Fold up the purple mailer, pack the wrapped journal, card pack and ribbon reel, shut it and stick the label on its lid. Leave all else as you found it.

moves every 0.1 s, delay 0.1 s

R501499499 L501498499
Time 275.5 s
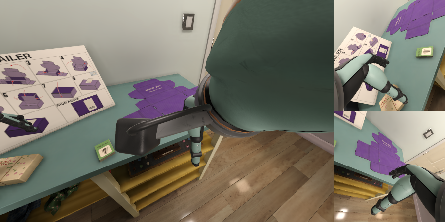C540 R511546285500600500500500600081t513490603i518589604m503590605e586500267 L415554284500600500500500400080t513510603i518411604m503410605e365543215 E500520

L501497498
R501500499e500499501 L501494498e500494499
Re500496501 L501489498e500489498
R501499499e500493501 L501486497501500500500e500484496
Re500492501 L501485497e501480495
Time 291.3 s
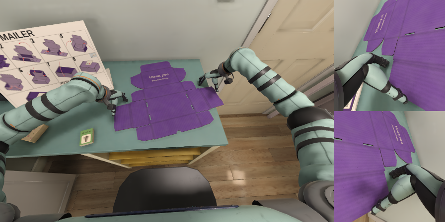C559 R557613356515599492424517562081t513490603i518589604m503590605e607575285 L444613324491599486468484407080t513510603i518411604m503410605e380575265 E497549

R503498482499502499500 L501498490499502500500
R504498477499504500500 L500498491499504500500m501503501
R504498476500504500500e512501486 L499498494499505500500
R503498477500504500500 L499499496499505500500m501502501
R502498478499505500500 L498499497500505500500m501502501
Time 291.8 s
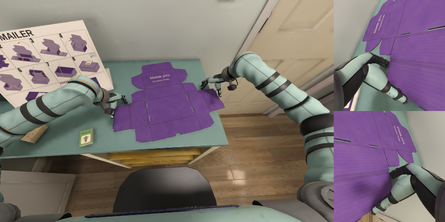C559 R559612345515599492427517566081t513490603i518589604m503590605e615575276 L445612319490598486463483409080t513510603i518411604m503410605e379574263 E497549

R502499478499505500500 L498499496500505500500
R502499478499504500500 L498499496499505500500
R502499478499505500500 L499499496499505500500
R501499478500505500500 L499499497500505500500
R501499478500504500500 L499499497500505500500
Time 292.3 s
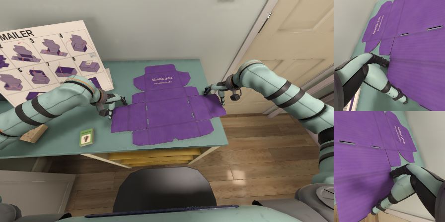C559 R560612333514598490434517573081t513490603i518590604m503590605e621572269 L444612318489598487454483413080t513510603i518411604m504410606e377573261 E497549

R501499477499504500500 L499499497500505500500
R501499479499504500500m500499500 L500499497500504500500m500501500
R501495488499503500500 L500495498
R501490498 L500490500499501500500
R500481502 L500481502m500499500
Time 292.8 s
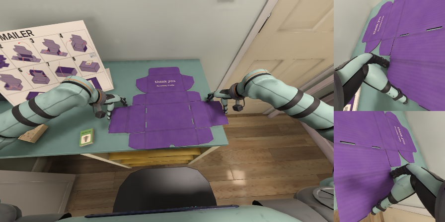C559 R560611324513598489439517577081t513490603i518589604m503590605e625568264 L443611317488598487448483416080t513510603i518411604m504411606e377572261 E497549

R500473502e500489507 L499473502
R500468500 L499468500
R500468499 L500468499
R500479499 L500479499
hold
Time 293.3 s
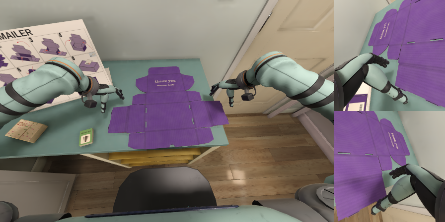C559 R560596325514598489439517577081t513490603i518589604m503589605e625560266 L443596318488598487448483416080t513510603i518411604m504411606e376562264 E497549

hold
hold
hold
hold
Rm500499500
Ri499500500m500487500
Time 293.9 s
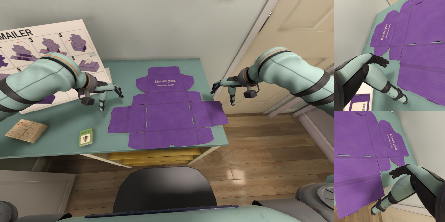C559 R560596325513598488439518577081t513490603i518589604m503589605e625560267 L443596318488598487448482416080t513510603i518411604m504411606e376562264 E497549

Ri497500500m500461488
Ri496500500m501453471
Ri496500500m502463460
Rm502483468
hold
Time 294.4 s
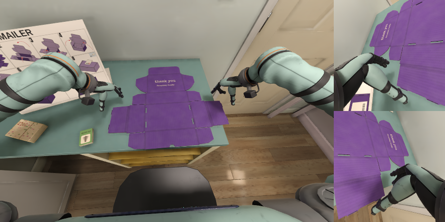C559 R560596325513598488439518577061t513490603i513589604m505538568e625560267 L443596318488598487448482416080t513510603i518411604m504411606e376562264 E497549

hold
hold
R492500512501502500500t500505501i500494501 L518499497503499499500t500495501i500505501m500505499e509510510
R484502526502505501500t500509500i500489496 L536500494505498497500t500489501i500511501m500511499
R481503531502505501500t500512495i500488492 L541501494506498496500t500488501i500512501m500511500
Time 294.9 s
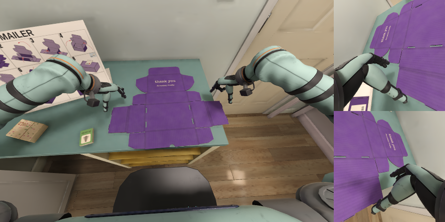C559 R557597331512599489442516580053t513494604i513582606m505537563e622563273 L451597318490599490449487415077t513506604i518416605m504415605e379566269 E497549

R481503531501505501500t500513489i500491489 L541501494506499496500t500487500i500512500m500512500
R481503530502505502500t500512487i500491488 L541500494506499496500t500489500i500511500m499512500
R481502529502505502500t500511491i500495494 L541500493506498496500t500488500i500511500m499512500
R481502529502506501500t500504495i500497496 L541500492506498496500t500487500i500511500m500512500e530517522
R482503530502506501500t500503498i500497499 L541500493506498496500t500495500i500502500m500501500e533518520
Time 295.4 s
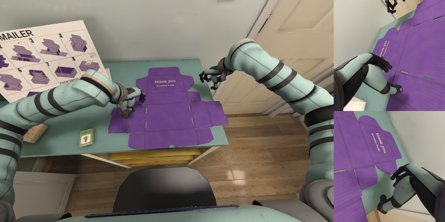C559 R546599348509599489449514585028t513512591i513568592m505537563e609568286 L474598315497600502452500413041t513488605i518434606m503434605e393573281 E497549

R482503530502505501500t500503499i500499499 L540501494506498496500t501483497i500510498m500504499e534515519
R481502530503505501500t500507499i500496499m500500498 L540500494506499496500t500499500i500504500m500504500e535514517
R481503530503505502500t500501500i500498500m500500499 L541500493505499496500t500494499i500506499m500504499
R481502530502505502500t500503499i500495499m500500498 L541500493506498496500t501484495i500512497m500509498
R481502529502506501500t500497500i500501500m500500501 L540501493506498496500t500501500i500501500m500501500
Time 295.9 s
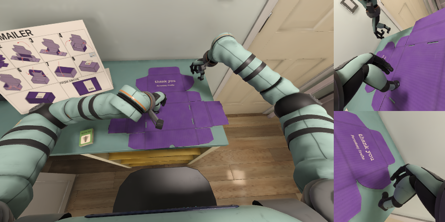C559 R536602366505599491458510590023t513515590i513564591m505537561e593571296 L498599312504599513455513412022t513476603i518443604m503439604e414580291 E497549

R481503529503506501500 L540501493506499495500t500506501i500496501
R482507529503505501500 L540502493506499495500t499511503
R485512527502504501500 L538504493506499496500
R490521519502503501500 L529515495504499497500
R495527511 L518526497502499498500
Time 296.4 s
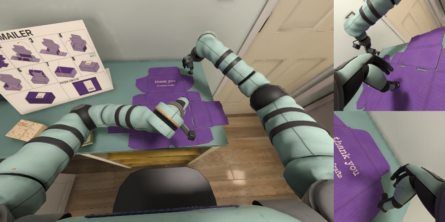C559 R527609380503600493465508594026t513513590i513566591m505537562e578572302 L519603309510597523459525412029t513482605i518440605m503439605e434587292 E497549

R498522505 L507524497e500507496
R499513500 L501515498
R499508498 L499509499
R499506498500500500500 L499507499
R500504499 L499506499501500500500
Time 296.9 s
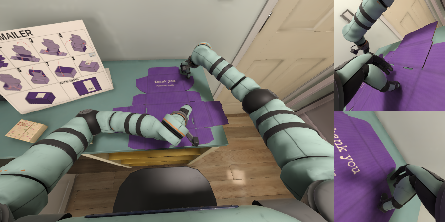C559 R527617382503600494466507594026t513513590i513566591m505537562e575575302 L521612309511597523459526412030t513482605i518440605m503439605e434589290 E497549

R500503499 L499505499
L499506500t500501500
Ri500499501
Rt501500500 L500505502t501504500
L500504502500500500500t500504501
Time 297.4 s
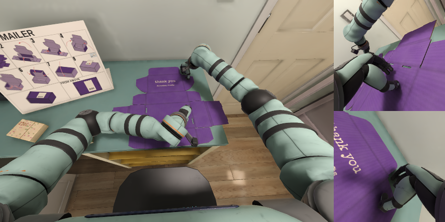C558 R527618383503600494466507594026t513513590i513566591m505537562e575575303 L521613309511597524459526412027t513480604i518440605m503439605e434590291 E497549

Lt500504501
Lt500505501
R502501495t501500501i500500502 L500505501
R503501490
R503500489 Lt500505502
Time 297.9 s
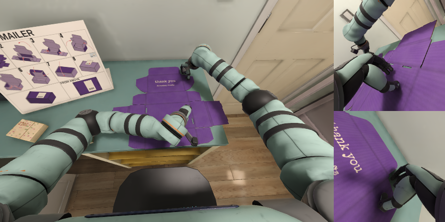C559 R528618381502600494466506594026t514513591i513566591m505537562e577576302 L521612309511597523459526412028t513480603i518440605m503439605e434590291 E497549

R502500491 Lt500506502
R501498494t499500500
R501496496 L500506501
R501492497i501495499 Lt500507501
R500488497i501493499
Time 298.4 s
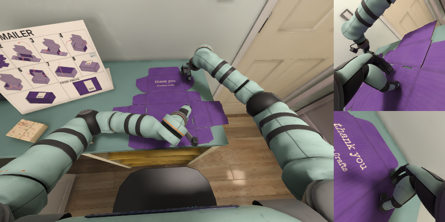C559 R528616378503600494466507594028t513513591i512570593m505537562e580576300 L521612309511597523459525412029t513481604i518440605m503439605e434590291 E497549

R500484496i501492498
R500481494501500500500i502491498
R501477490505500502500i502490497
R501474486508500504500i502488496 Lt500507501
R501473480511500504500i502486496
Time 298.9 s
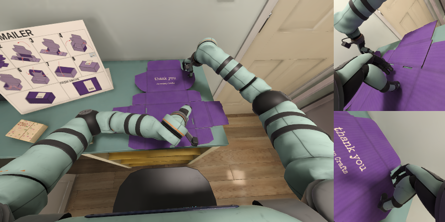C559 R528605375500600501467499594029t513513591i512573593m505537562e586574299 L521612309511597523459525412030t513482604i518440605m503439605e434590290 E497549

R501474476512499504500i503484496
R501478474511499504500i503482495
R501483476509499504500i503481495 Lt499505501
R499488493i503483495 Lt499505502
R498497513496499499500 Lt499505502
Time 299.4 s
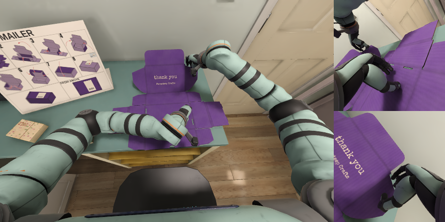C558 R529594368493598520467479592025t513513591i514564590m505537562e596576294 L521612309511597523459525412030t513482604i518440605m503439605e434590291 E497549

R496512528489499496500i502489497
R496527536485500494500i499503502
R497539531485500494500i498510504
R498542521488500496500i498511504
R499526510494500498500 Lt499505500
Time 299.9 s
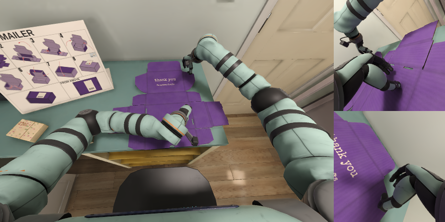C559 R528610382501600495466505594024t513513591i514562591m505537562e578573302 L521612309511597522459525412030t514482606i518440605m503439605e434590291 E497549

Lt498505500
R501500500500500499500
Lt498505500
hold
hold
hold
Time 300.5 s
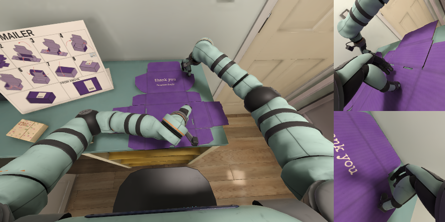C559 R528612382503600494466507594025t513513591i513565591m505537562e576573303 L521612309511597523459525412030t513483605i518440605m503439605e434590291 E497549

R500499501t500500499 Lt498504500
R500500502
hold
Rt501500500
R500499500t500500501
hold
R500501497495500499500 Lt498503501
R500503492486500495500
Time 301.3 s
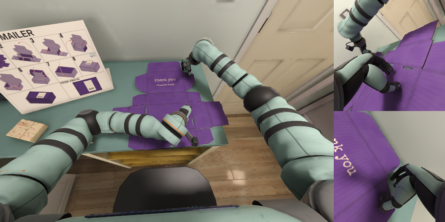C559 R528612383503600493466508594025t513513591i513565591m505537562e575572304 L521612309511597523459525412031t513483604i518440605m503439605e434590291 E497549

R499503489485500495500
R499501489
R501499489498500499500
R502499488 Lt497503501
R502494489501500500500 Lt497503502
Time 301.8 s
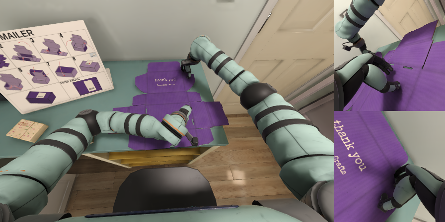C559 R528613376508597477467524591026t513513591i513565591m505537563e574571304 L521612309511597523459525412030t513483604i518440605m503439605e434590291 E497549

R501485492503500501500
R500477492504500502500m500499499
R501472489504500502500
R501469486504500501500i500497499
R502467482503500501500 Lt497503500
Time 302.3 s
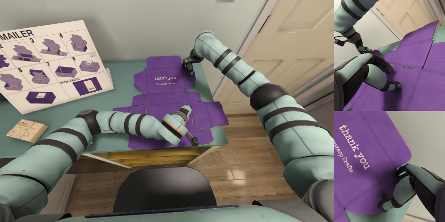C559 R528603371506599484467517593026t513513591i513567592m505537562e583569302 L521612309511597522459525412030t513482605i518440605m503439605e434590291 E497549

R502467479502500501500m499500500
R502468477501499501500i501496499
R502469474
R502471472i501496498m500500501
R502474471
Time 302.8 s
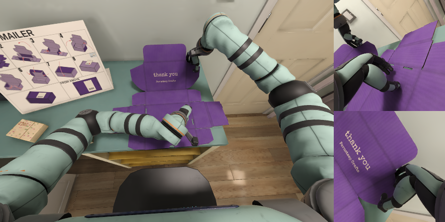C559 R529585358505599488466513593025t513513591i513566592m505536562e593562300 L521612309511597522459525412030t513482605i518440605m503439605e434590291 E497549

R502477469
R503480467
R503483465i500498500
R502487464 Lt498502500
R502491465e512490492
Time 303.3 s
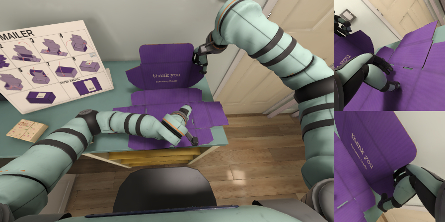C559 R531575340505599488466513593025t513513591i513565591m505536563e602552295 L521612309511597522459525412030t513482605i518439605m503439605e434590291 E497549

R504495472499493500500
R506498483499481500500i500499500
R506499490499473499500
R506500492499471499500
R506500493499471500500e503518495
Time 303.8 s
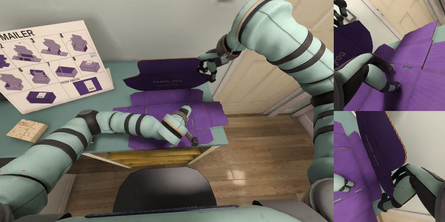C558 R534573329509599490440514579025t513513591i513565591m505536563e608556291 L521612310511597523459525412030t513482604i518440605m503439605e434590291 E497549

R505500493500471500500i500499500e501518496
R504500494500471500500e499513498
R504501495499471500500e496511501
R503502496499471499500i500499500e494510503
R502501497500471500500i499500500
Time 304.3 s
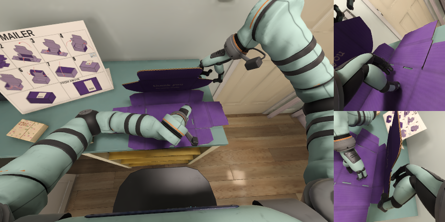C559 R537573325513599495407514534025t513513591i513565591m505536563e607563290 L521612309511597523459525412030t513482604i518439605m503439605e434590291 E497549

R501501499500471501500
R500502501500471503500
R497507504500476506500
R493516507499484509500e486526502
R491523510498491512500i500501500
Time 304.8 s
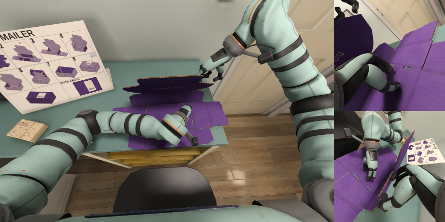C558 R536576326506600501401506485024t513513591i513565591m505536563e601571292 L521612310511597523459525412030t513482604i518440605m503439605e434590291 E497549

R490525511498497513500
R490526510498500512500
R490528510498500511500
R490528509498500510500
R490528509498501509500e482528491
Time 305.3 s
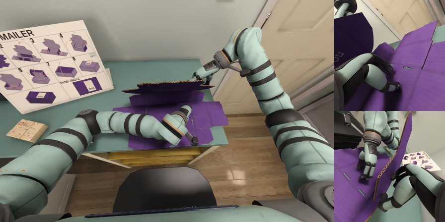C559 R530591332482598496404482479025t513513591i513565591m505536563e594588288 L521612309511597523459525412030t513482604i518439605m503439605e434590291 E497549

R492525506499497504500t500500499i499501501
R496518501502489495500 Lt498501500
R499513496503487491500
R500511491502491493500
R501511488502496495500 Lt498501501
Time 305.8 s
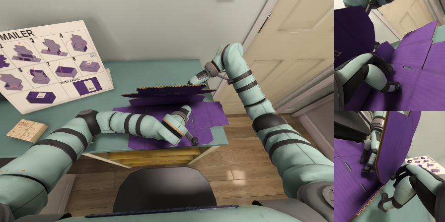C558 R527601332484598494408483466025t513513590i513566590m505536563e590590289 L521612310511597523459525412030t513482604i518440605m503439605e434590291 E497549

R502512487501499497500i499500503 Lt498501501
R502513487
R502514489i499500504
R502513492
R501511495500500498500i499500504
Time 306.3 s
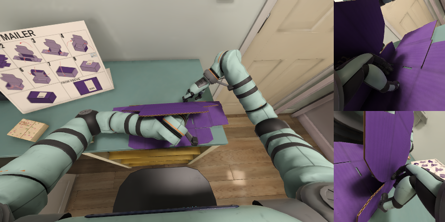C558 R528605325485599495408485463025t513513590i513566590m505536563e593594285 L521612310511597523459526412028t512480604i518439605m503439605e434590292 E497549

R501510497i499499504 Lt499503501
hold
Ri499500504 Lt499505502
Lm499495501
Lt500505501m499494501
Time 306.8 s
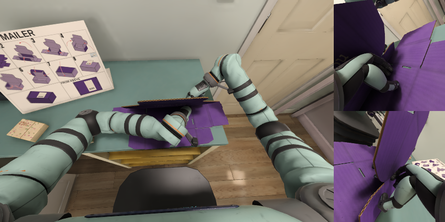C558 R528606324486599495408485463025t513513590i513565592m505536563e593594284 L521613309511597523459525412025t512479604i518439605m504443604e434590291 E497549

Lt500506501m499493501
Lt500507501m499492501
R502503504e496502501
R503499513i499502502 Lt500508502m498491501
R506496520500502499500
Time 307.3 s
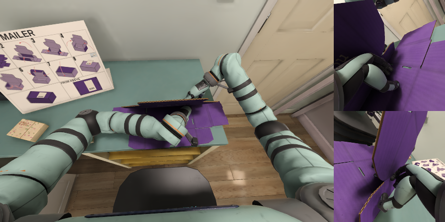C558 R528606326486599494408485463025t513513590i513566594m505536563e591594285 L521612310511597523459526413030t513481604i518439605m503437606e434590292 E497549

R512493523501505499500i500501500 Lm499497500
R519493522501508499500 Lm501503500
R527496519500511499500i500500499 Lm501504499
R533498516500513500500i500499499 Lt499505500m501504499
R536500513501513500500i500499498e514501489
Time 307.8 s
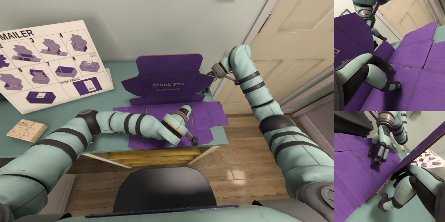C559 R541604337486599496403486479025t513513590i513567593m505536563e596589285 L521612310511597523459525412031t513482605i518439605m503438605e434590291 E497549

R539501509501515499500e515503485 Lt499505500m500501500
R539500505500517499500e518503482
R529500502500513500500
R513500500500506500500
hold
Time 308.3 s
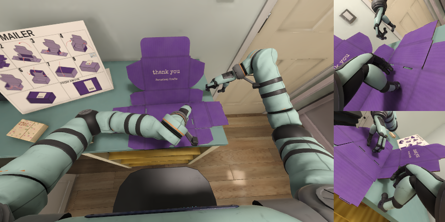C558 R557604340486599500401486502025t513513590i513566592m505536563e603591278 L521612310511597523459525412030t513482604i518439605m503439605e433590291 E497549

Lt499504501
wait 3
R499499500
hold
hold
R499499500 L499506501t499503500
R499495499e505490499 L499502501e499509490
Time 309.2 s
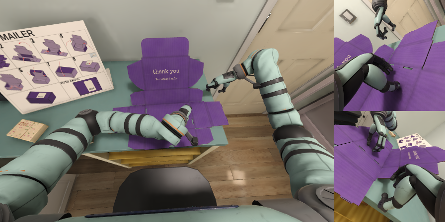C558 R557604340486599500401486502025t513513590i513566592m505536563e603591278 L521612310511597523459525412030t513482604i518439605m503439605e434590291 E497549

R499487499e510477497 L499495501t499503501e501513479
R500480499501500500500e509467496 L499486500502500500500e502507474
R499475497e506464497 L499477497t500499500e504501473
R499471497e504463498 L499471496t500497499e507498473
R499473498e501467499 L499474498t501497499e507493477
